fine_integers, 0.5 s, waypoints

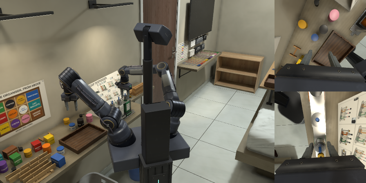R 542 22 166, 1 0 -100, 75 66 0, 47. L 404 439 194, -1 -1 -100, -39 -92 1, 55. Base. Camera -1138 338 982, 88 -22 -41, -25 -97 -2
54154,2163,16596,12968,28556,34,4668,40364,43867,19358,30705,-6151,-87,5539,0,0,0

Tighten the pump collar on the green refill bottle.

54166,2169,16618,-3347,31229,0,4668,40356,43896,19356,30710,-6151,-87,5539,0,9,0
